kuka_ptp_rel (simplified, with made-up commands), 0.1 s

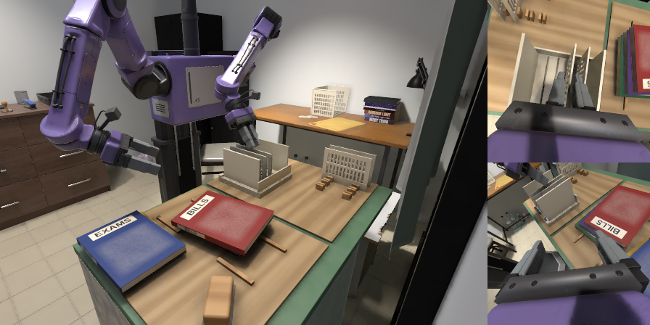R joints 152 24 -54 122 87 -97 51, 333 -384 163, 41 77 -49, 86 -51 -9, 94. L joints 136 -6 58 113 69 65 100, 428 -71 149, 58 -1 -82, 0 -100 0, 18. Torso joints 704. Base. Camera 938 -713 433, -60 70 -40, 76 65 0

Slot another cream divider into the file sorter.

R: PTP_REL {A1 -0.04, A2 0.05, A3 0.05, A4 -0.08, A5 0.00, A6 0.01, A7 0.05}
L: PTP_REL {A1 0.56, A2 1.33, A3 0.09, A4 -0.62, A5 1.39, A6 0.56, A7 -2.80}
L: GRIP(22.1)
